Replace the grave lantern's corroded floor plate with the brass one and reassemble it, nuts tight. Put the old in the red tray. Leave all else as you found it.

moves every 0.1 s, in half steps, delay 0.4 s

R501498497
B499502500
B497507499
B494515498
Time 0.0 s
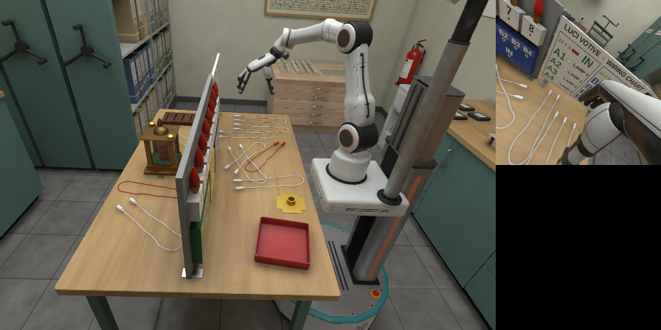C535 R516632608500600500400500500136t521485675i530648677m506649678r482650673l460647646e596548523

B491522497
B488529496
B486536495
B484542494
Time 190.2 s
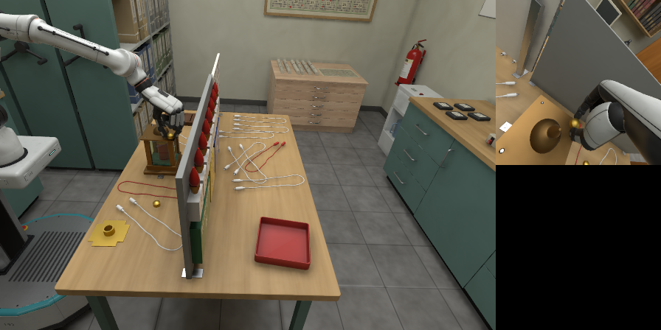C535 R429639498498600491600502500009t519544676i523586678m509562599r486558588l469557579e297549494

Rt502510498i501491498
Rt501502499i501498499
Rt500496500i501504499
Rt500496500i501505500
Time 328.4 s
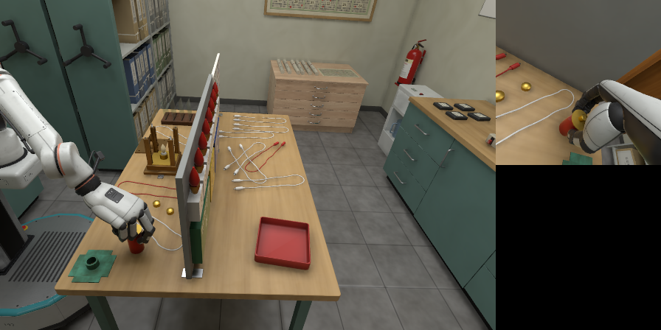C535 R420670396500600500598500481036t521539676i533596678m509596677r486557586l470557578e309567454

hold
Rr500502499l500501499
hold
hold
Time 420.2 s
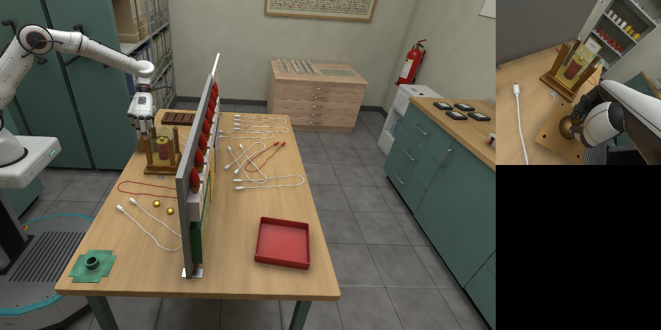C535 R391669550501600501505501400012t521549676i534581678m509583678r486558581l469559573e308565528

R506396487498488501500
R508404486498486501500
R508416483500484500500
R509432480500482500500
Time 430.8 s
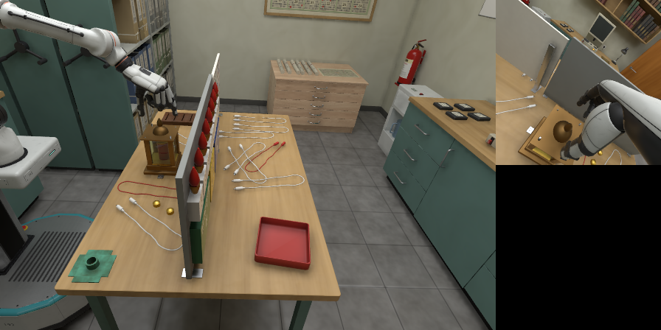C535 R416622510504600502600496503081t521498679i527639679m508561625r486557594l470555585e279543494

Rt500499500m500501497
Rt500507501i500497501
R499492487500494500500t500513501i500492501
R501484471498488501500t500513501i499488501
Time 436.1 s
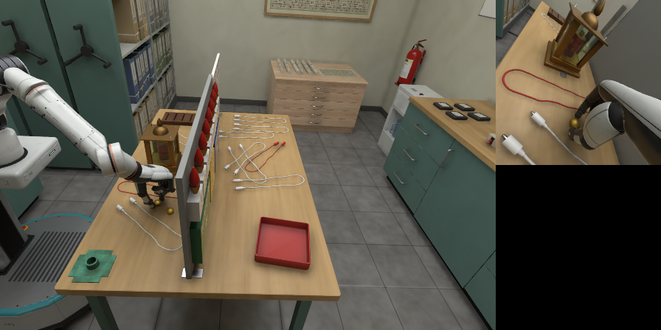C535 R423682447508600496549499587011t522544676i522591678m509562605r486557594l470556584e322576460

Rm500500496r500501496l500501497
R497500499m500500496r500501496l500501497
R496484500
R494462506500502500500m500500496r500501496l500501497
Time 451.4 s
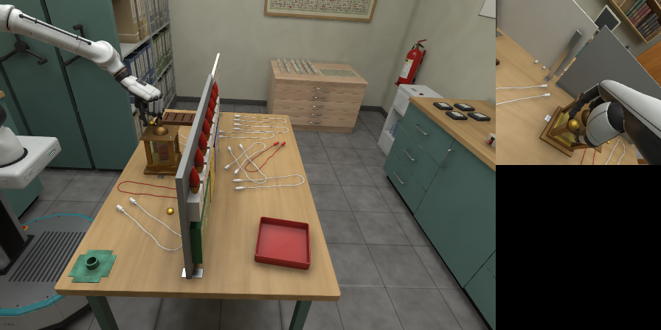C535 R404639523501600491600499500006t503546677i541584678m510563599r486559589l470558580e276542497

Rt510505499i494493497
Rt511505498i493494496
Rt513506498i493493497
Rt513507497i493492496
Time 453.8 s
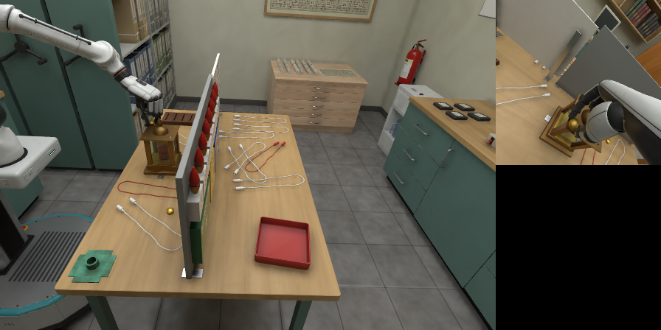C535 R404639523502600491600498500000t506551677i538579678m510563599r486559589l470558580e276542497

Rt512509498i494491497
Rt510510497i495490497
Rt504499500i496501500
Rt502496500i498503500
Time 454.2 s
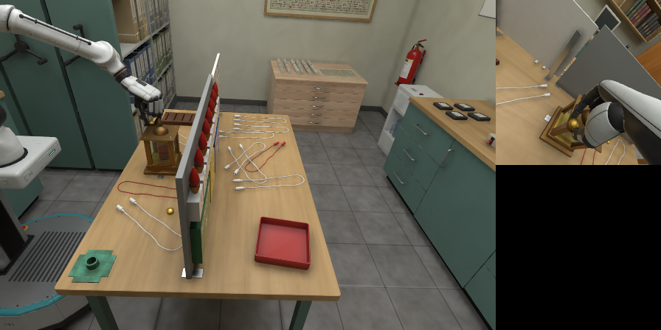C535 R404639523501600491600499500006t512546677i531584678m510563599r486559589l470558580e276542497

Rt501495500i500504500
Rt498497500i504503500
Rt490500500i510500500
Rt484505500i515495500
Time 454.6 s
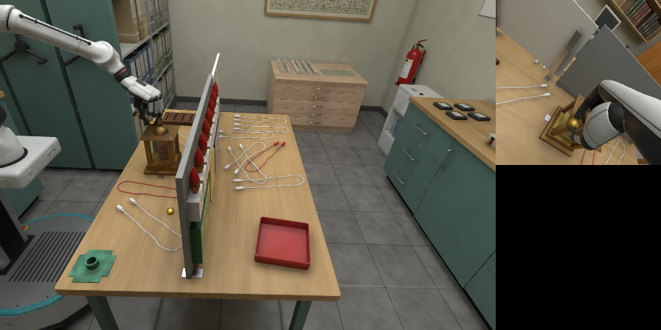C535 R404639523501600491600499500010t520543677i522587678m510563599r486559589l470558580e276542497

Rt484509500i515492500
Rt491510500i508492500
Rt500510499i500491498
Rt507511499i494489497
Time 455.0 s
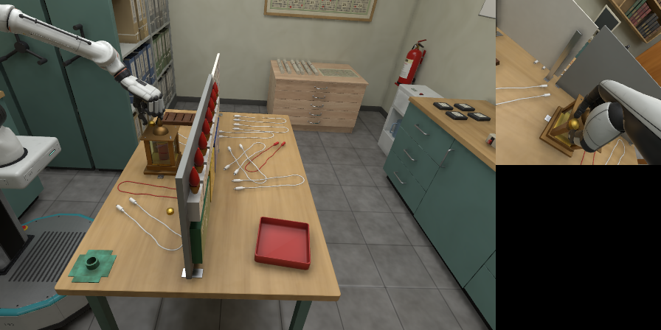C535 R404639523501600491600498500016t518539677i527590678m510563599r486559589l470558580e276542497

Rt509510499i494489497
Rt510506500i496493498
Rt510505500i495494498
Rt511505499i494494497
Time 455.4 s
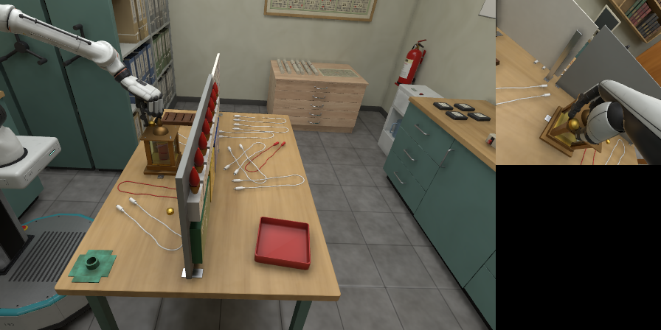C535 R404639523501600491600499500001t503550677i540580678m510563599r486559589l470558580e276542497

Rt512505498i493494497
Rt512506497i493493496
Rt513507497i493492496
Rt513509497i494491496
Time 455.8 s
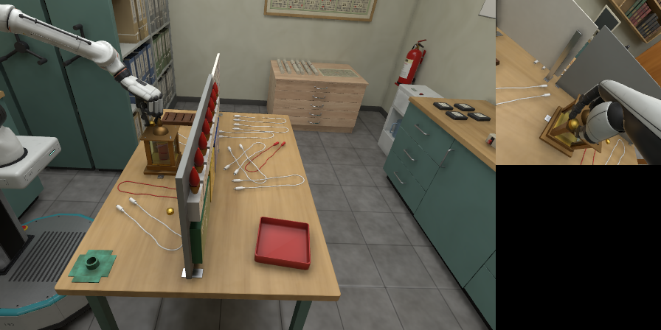C535 R404639523502600491600498500000t506550677i537580678m510563599r486559589l470558580e276542497

Ri495490497
Rt509511497i497490497
Rt504498500i498502500
Rt502495500i500505500
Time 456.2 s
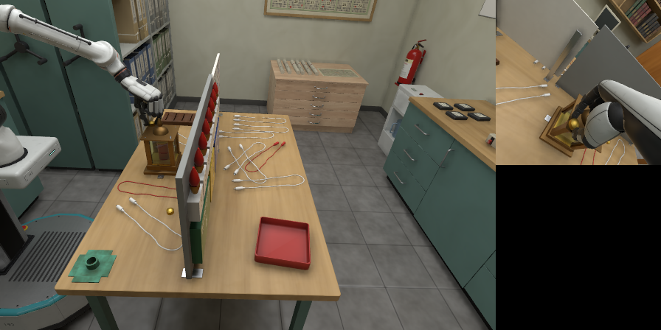C535 R404639523501600491600499500007t513545677i529585678m510563599r486559589l470558580e276542497

Rt500495500i502504500
Rt493498500i507502500
Rt486503500i513497500
Rt483508500i516493500
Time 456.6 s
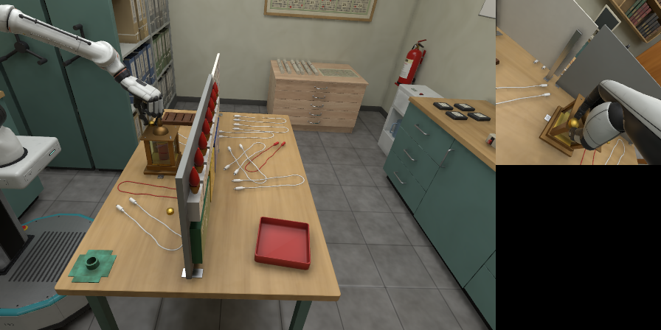C535 R404639523501600491600499500010t520544677i522587678m510563599r486559589l470558580e276542497

Rt488509500i511491499
Rt496510500i503491499
Rt505511499i496490498
Rt509511499i494489497
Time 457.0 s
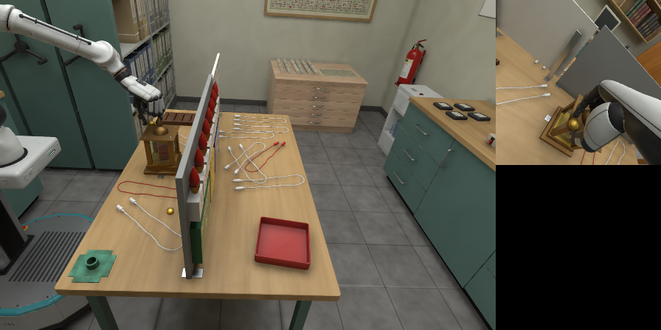C535 R404639523501600491600499500015t514540677i530590678m510563599r486559589l470558580e276542497

Rt510506500i495492498
Ri495493498
Rt511505499i495494497
Rt511505498i494494496
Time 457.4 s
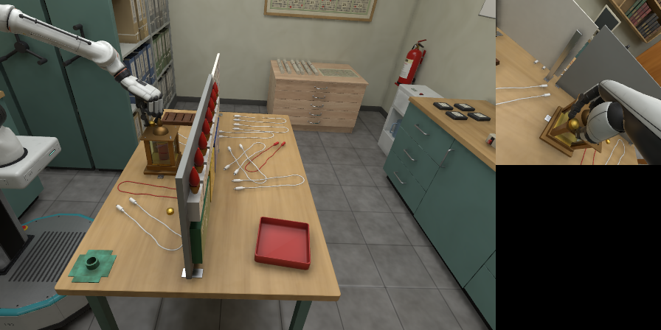C535 R404639523501600491600499500000t504551677i539579678m510563599r486559589l470558580e276542497

Rt512506497i493494496
Rt513506498i492493497
Rt513508498i493492497
Rt512509498i494491497
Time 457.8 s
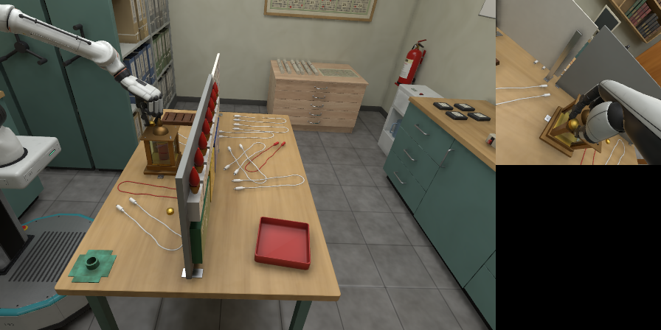C535 R404639523502600491600498500001t507550677i536581678m510563599r486559589l470558580e276542497

Rt510510497i496490497
Rt505499500i497501500
Rt502496500i499504500
Rt501495500i500504500
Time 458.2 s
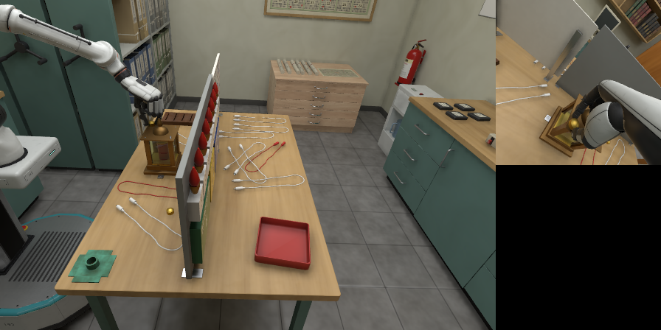C535 R404639523501600491600499500008t514545677i527586678m510563599r486559589l470558580e276542497

Rt496497499i504503499
Rt489501500i511499500
Rt483506500i516494500
Rt485509500i515491500
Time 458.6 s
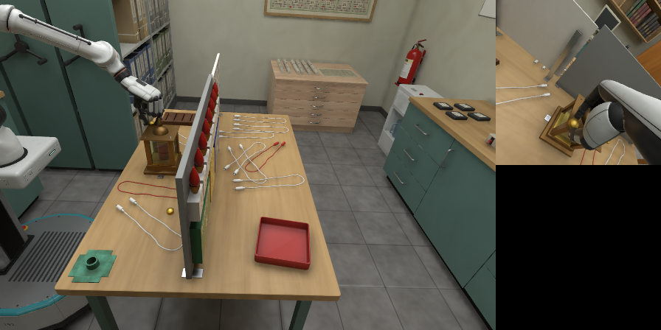C535 R404639523501600491600499500012t521542677i522588678m510563599r486559589l470558580e276542497

Rt493509499i507491499
Rt502510499i498491498
Rt508511499i494489497
Rt510507500i494492498
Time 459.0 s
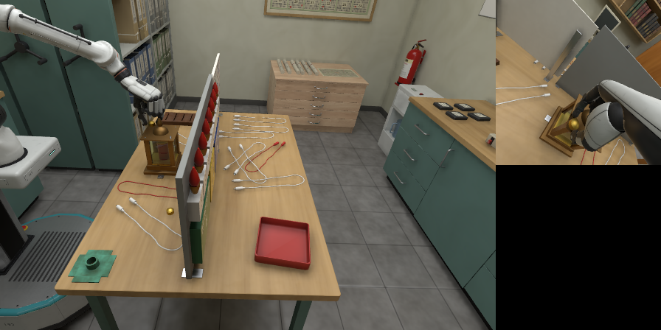C535 R404639523501600491600499500013t510541677i534589678m510563599r486559589l470558580e276542497

hold
Rt510506500i495493498
Rt511506499i495493497
Rt512505498i493493496
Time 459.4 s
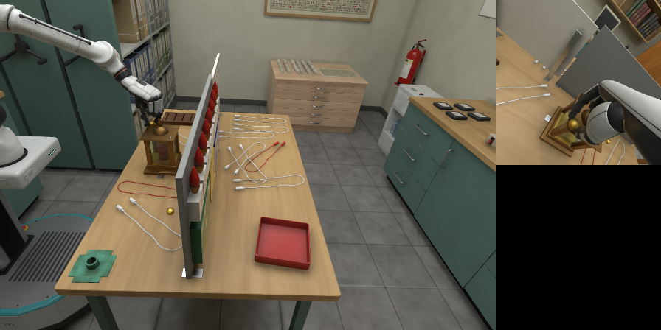C535 R404639523501600491600499500000t505551676i539579677m510563599r486559589l470558580e276542497

Rt513506497i492493496
Rt513507497i492492496
Rt512509497i493491496
Rt510510498i495490497
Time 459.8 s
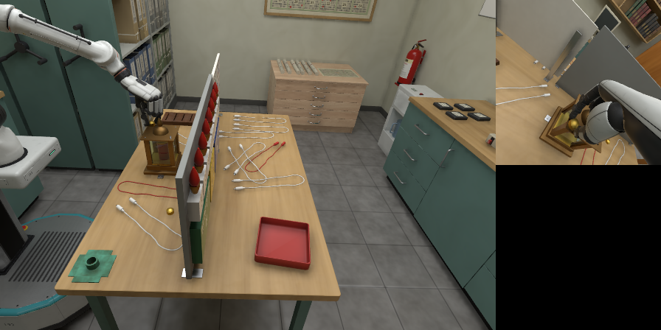C535 R404639523502600491600498500001t507549677i536581678m510563599r486559589l470558580e276542497

Rt505499500i496500500
Rt503497500i499503500
Rt501495500i500504500
Rt499496500i503503500
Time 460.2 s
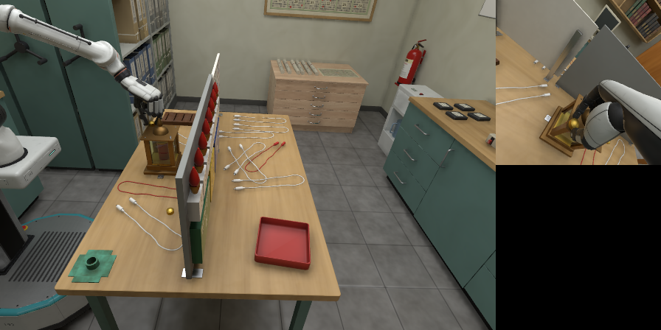C535 R404639523501600491600499500009t517544677i526586678m510563599r486559589l470558580e276542497

Rt491499500i508501500
Rt485504500i514496500
Rt483509500i515492500
Rt489510500i510491500
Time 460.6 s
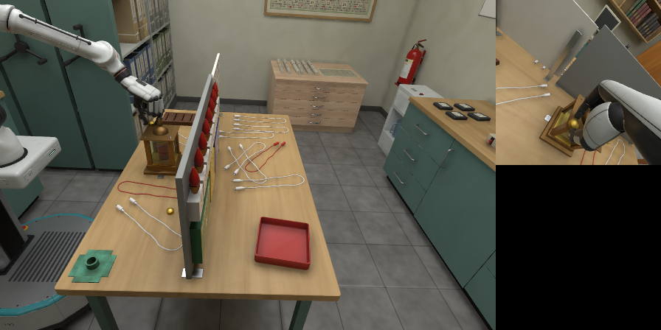C535 R404639523501600491600499500014t521541677i522589678m510563599r486559589l470558580e276542497

Rt499510500i502491499
Rt507511499i496490497
Rt510511499i494489497
Rt510506499i495492497
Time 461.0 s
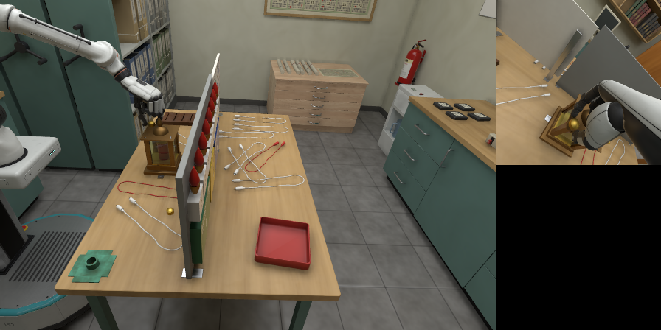C535 R404639523501600491600499500011t506543677i537587678m510563599r486559589l470558580e276542497

Ri495493497
Rt510505499i494494497
Rt511506498i493494497
Rt512506498i492493497
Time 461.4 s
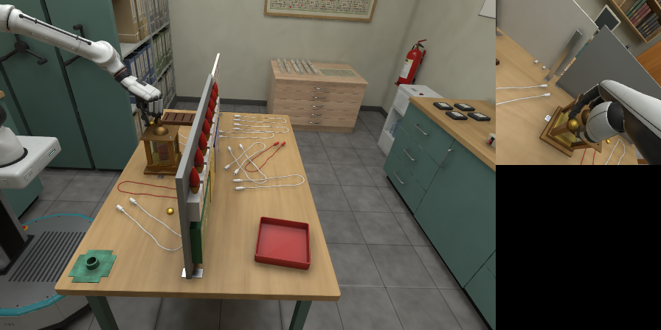C535 R404639523501600491600499500000t505552677i539579678m510563599r486559589l470558580e276542497

Rt513507497i493492496
Rt512508497i493491496
Rt511510497i495490496
Rt510511497i497490497
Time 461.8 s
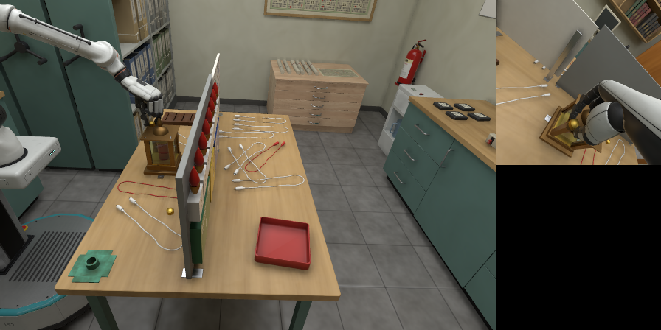C535 R404639523501600491600499500003t509548677i534582678m510563599r486559589l470558580e276542497

Rt504498500i498502500
Rt502495500i499505500
Rt500495500i500504500
Rt494498500i505502500
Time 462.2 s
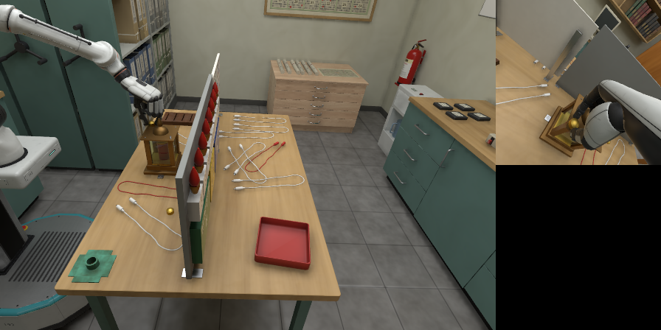C535 R404640523501600491600499500009t518544677i524586678m510563599r486559589l470558580e276542497

Rt487502500i512498500
Rt483507500i516493500
Rt486509500i513492500
Rt495510500i505491499
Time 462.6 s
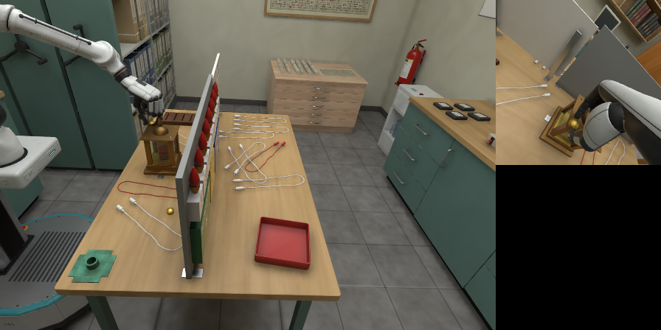C535 R404639523501600491600498500015t521540677i523590678m510563599r486559589l470558580e276542497

Rt504511499i498490498
Rt509512499i494489497
Rt510507500
Rt510505500i495493498
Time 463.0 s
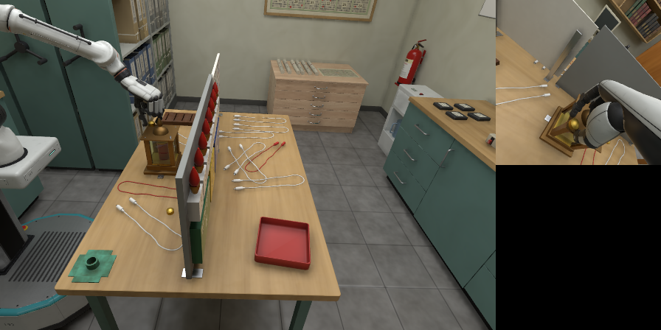C535 R404639523501600491600499500008t504545677i539584678m510563599r486559589l470558580e276542497

Ri495494497
Rt511505498i494494497
Rt512506497i493494496
Rt513506497i492493496
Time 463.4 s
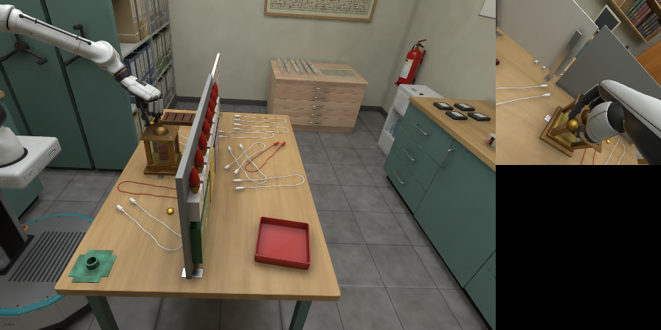C535 R404639523501600491600499500000t505552677i538579678m510563599r486559589l470558580e276542497

Rt513508497i493492496
Rt512509498i494491497
Rt510510497i495490497
Rt505499500i496501500
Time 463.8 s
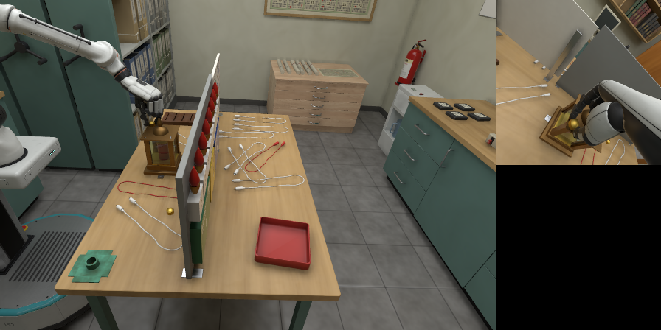C535 R404639523501600491600499500004t510548677i534583678m510563599r486559589l470558580e276542497

Rt503496500i499503500
Rt501495500i500504500
Rt498497500i504503500
Rt490500500i509500500
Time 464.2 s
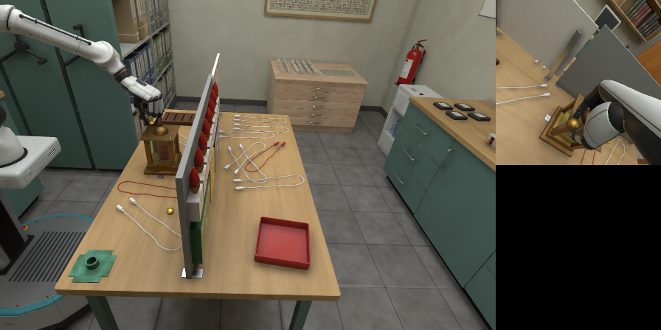C535 R404639523501600491600499500009t519544677i524586678m510563599r486559589l470558580e276542497

Rt484505500i515495500
Rt484509500i515492500
Rt491510500i509491500
Rt500510499i500491498
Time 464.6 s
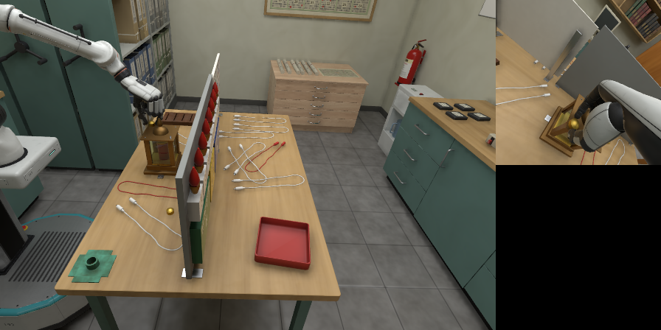C535 R404639523501600491600499500016t521539677i523590678m510563599r486559589l470558580e276542497

Rt507511499i494489497
Rt509510499i493489497
Rt510506500i495493498
Rt510505499
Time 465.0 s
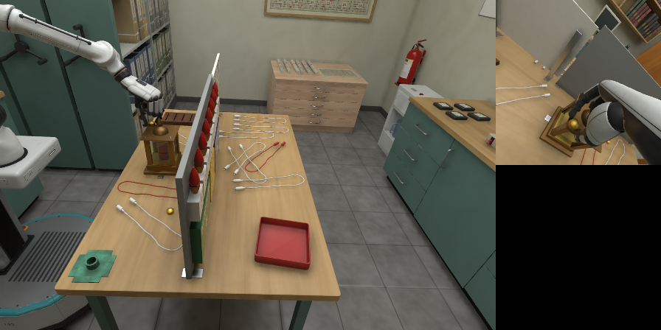C535 R404639523501600491600499500005t503547677i541583678m510563599r486559589l470558580e276542497

Rt512505499i495494497
Rt512505498i493494496
Rt512506498i492494496
Rt513507497i493492496
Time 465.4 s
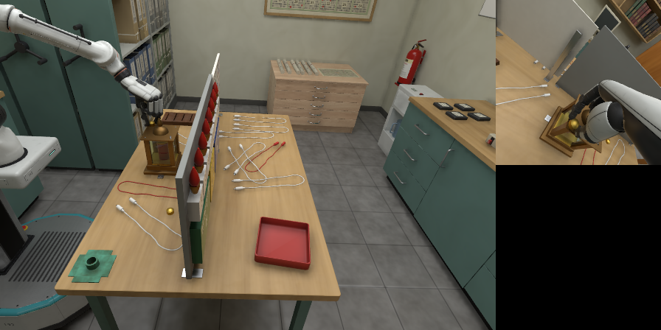C535 R404639523501600491600498500000t505551677i537579678m510563599r486559589l470558580e276542497

Rt513509498i494491497
Rt512510497i495490497
hold
R498498501t504497500i498502500
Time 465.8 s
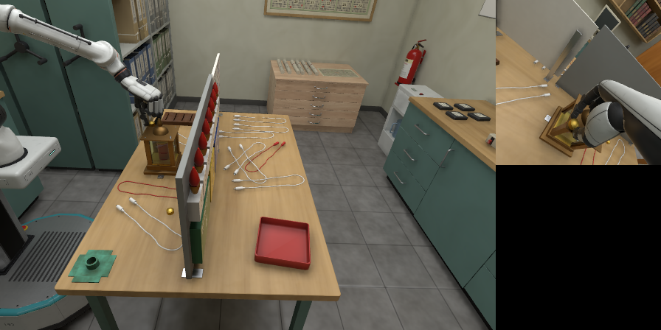C535 R404639523501600491600499500005t511547677i531584678m510563599r486559589l470558580e276542497

Rt502495500i499504500
Rt499495500i501504500
Rt493498500i507502500
Rt486503500i514497500
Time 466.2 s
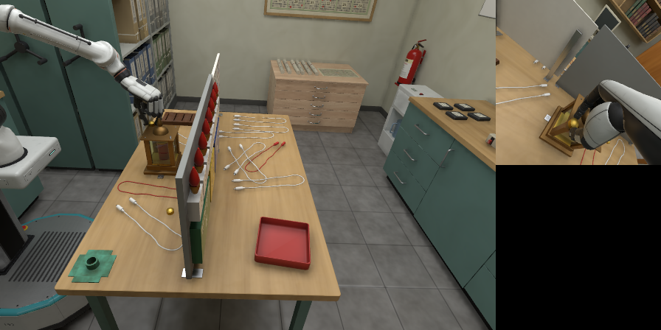C535 R404639523501600491600499500009t520544677i523587678m510563599r486559589l470558580e276542497

Rt483508500i516493500
Rt488510500i511491499
Rt497510500i503491499
Rt505511499i496490498
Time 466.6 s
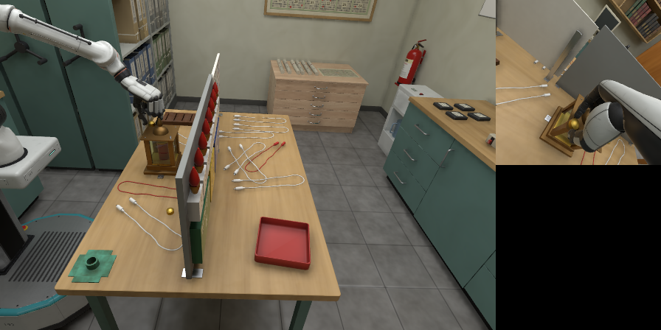C535 R404639523501600491600499500016t519539677i525591678m510563599r486559589l470558580e276542497

Rt509511499i494489497
Rt510506500i495492498
Ri495493497
Rt510505499i494494497
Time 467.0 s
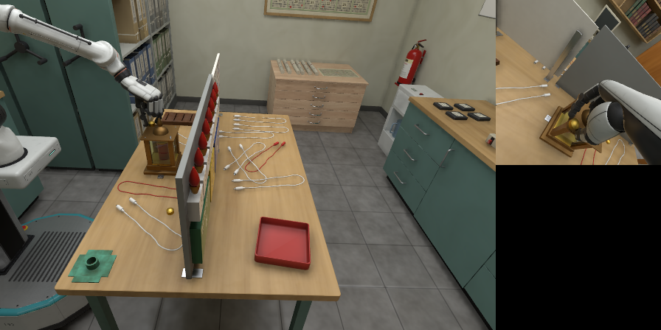C535 R404639523501600491600499500002t503549677i541581678m510563599r486559589l470558580e276542497

Rt511506498i493494497
Rt512506498i493493497
Rt513507497i493493496
Rt513508497i493492496
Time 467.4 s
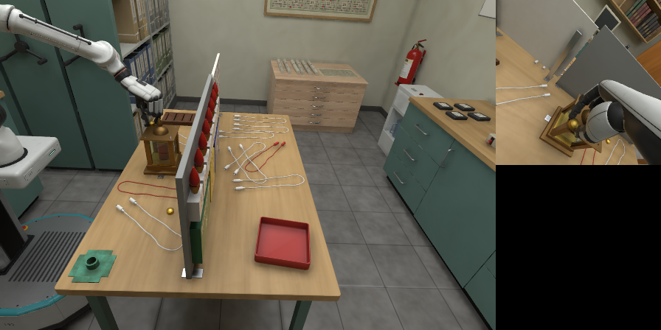C535 R404639523501600491600498500000t506550677i537579678m510563599r486559589l470558580e276542497

Rt512510497i494490496
Rt510511497
Rt504499500i498501500
Rt502496500i499504500
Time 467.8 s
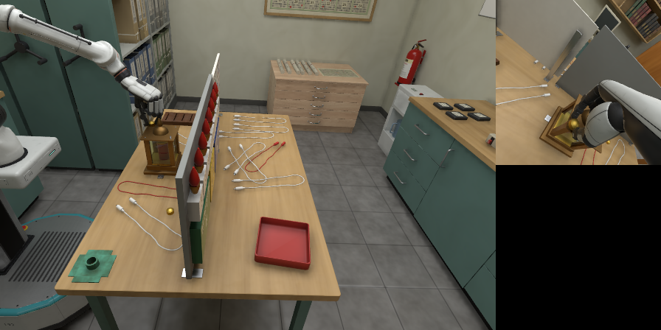C535 R404639523501600491600499500007t512546677i530585679m510563599r486559589l470558580e276542497

Rt501495500i500504500
Rt496497500i504503500
Rt488501500i511499500
Rt483506500i516494500
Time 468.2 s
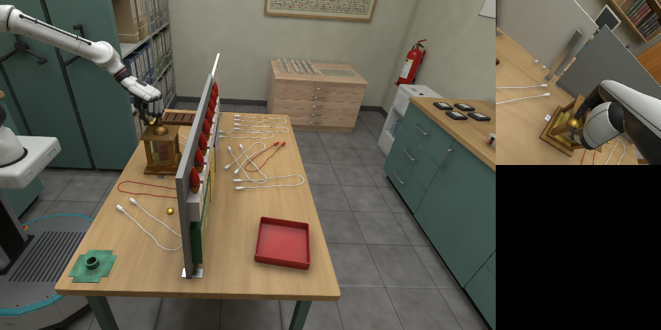C535 R404640523501600491600499500010t521544677i523587678m510563599r486559589l470558580e276542497

Rt485509500i515491500
Rt493510499i507491499
Rt502511499i498491498
Rt508511499i493489497
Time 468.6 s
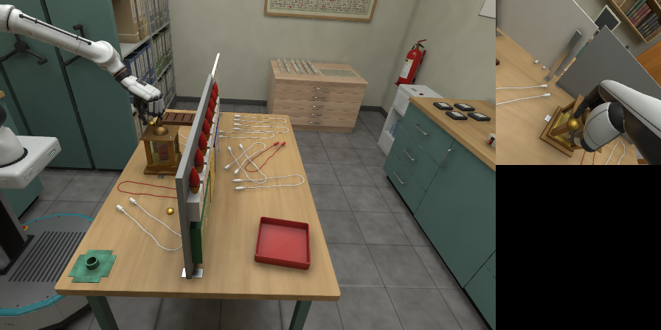C535 R404639523501600491600498500016t516539677i527590678m510563599r486559589l470558580e276542497

Rt510507500
Rt510506500i496493498
Rt510505499i495493497
Rt511505499i494494497
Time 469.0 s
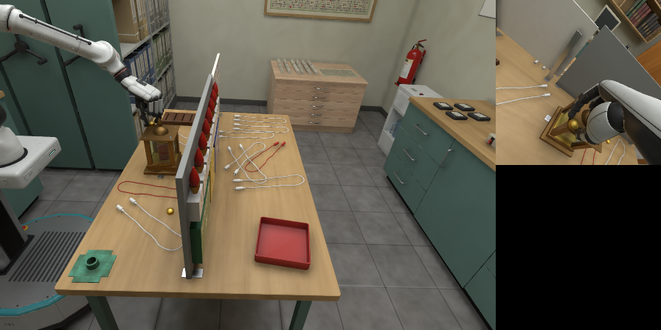C535 R404639523501600491600499500000t503551676i540580677m510563599r486559589l470558580e276542497

Rt512506498i493494497
Rt513507498i493493497
Rt513508497i493492496
Rt512509497i493491496
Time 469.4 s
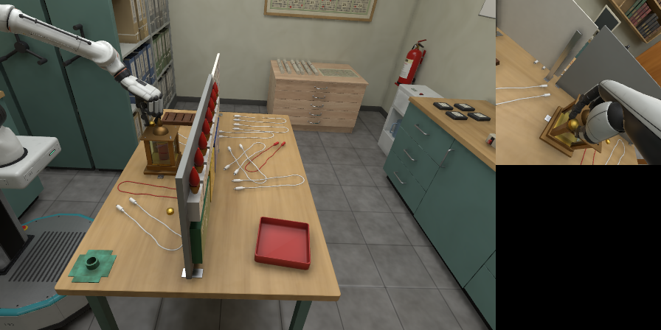C535 R404639523501600491600498500000t506550677i537580678m510563599r486559589l470558580e276542497

Rt511510497
Rt506511497i498489497
Rt504506498i500494498
Rt502498499i499501499
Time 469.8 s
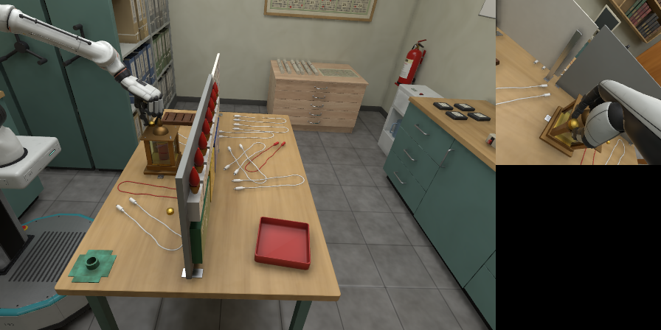C535 R404639523501600491600499500007t514545677i529585678m510563599r486559589l470558580e276542497

Rt502495500i499505500
hold
hold
Ri500501500
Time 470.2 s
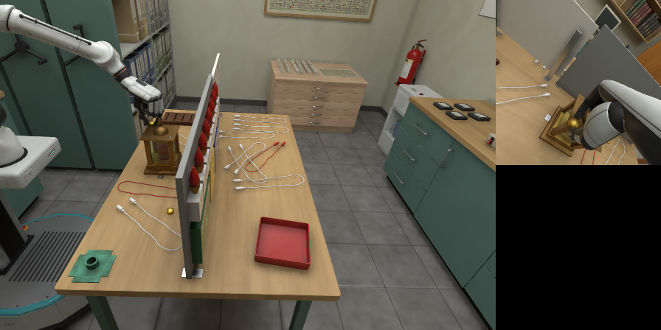C535 R404640523501600491600499500010t520544677i523587678m510563599r486559589l470558580e276542497

hold
hold
Rt500501500i499502500m499499504r500499502l500499501
Rm499498506r499500503l501498504
Ri499500500m499499506r500499505l500498504
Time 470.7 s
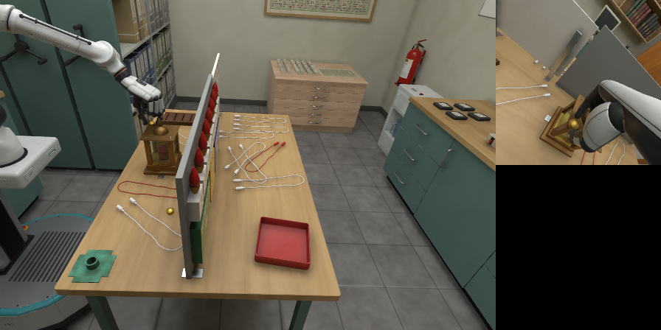C535 R404639523501600491600499500017t521539677i522591678m510563599r486559589l470558580e276542497

Rt500505500i500495500r500499503
Rt500505500i500495500
Rt500505500i501495500
Rt500499500i501495500
Rt500501500i500499500
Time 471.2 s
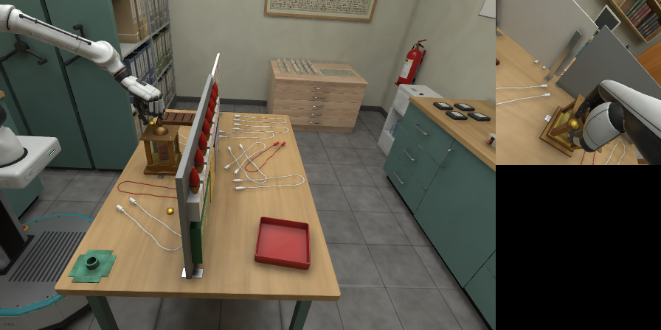C535 R404639523501600491600499500015t521540677i522592678m509561605r486558593l470556584e276542497

Rt500506498i500496498m500500499r500500499
Rt501511497i501493497m500500496r500500496l501500496
Rt501512497i501491497m500499495
Rm500500495r500500496l501501496
Rm500500495r500500496l501501496
